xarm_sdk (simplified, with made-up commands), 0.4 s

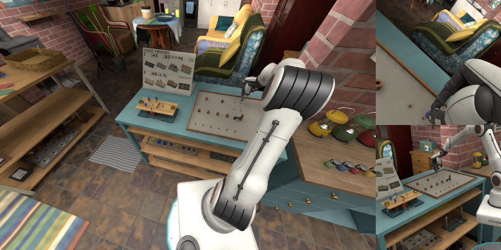R 688 -317 74, 4 -1 -100, 98 -18 4, 0, tips 21 56 176, 24 76 178, 9 62 93, -14 58 82, -31 58 75. Base. Head -6 51. Camera 17 147 645, 62 -6 -78, -10 -100 0
arm.set_servo_cartesian([688.1, -317.1, 73.9, 177.4, 0.2, 79.6])
arm.set_gripper_position(0)
arm.move_thumb(21.0, 56.3, 176.2)
arm.move_index(23.8, 75.6, 177.8)
arm.move_middle(9.2, 61.9, 92.5)
arm.move_ring(-13.9, 58.2, 82.1)
arm.move_little(-30.7, 58.2, 74.6)
base.move(0.0, 0.0, 0.0)
head.move(-5.7, 51.3)

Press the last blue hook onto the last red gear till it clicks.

arm.set_servo_cartesian([685.0, -281.7, 157.7, 177.5, 0.4, 90.3])
arm.move_thumb(22.3, 64.6, 173.5)
arm.move_index(24.5, 68.3, 175.6)
arm.move_middle(9.2, 62.9, 89.3)
arm.move_ring(-14.8, 60.3, 79.5)
arm.move_little(-30.5, 58.7, 73.0)
head.move(-5.8, 51.3)
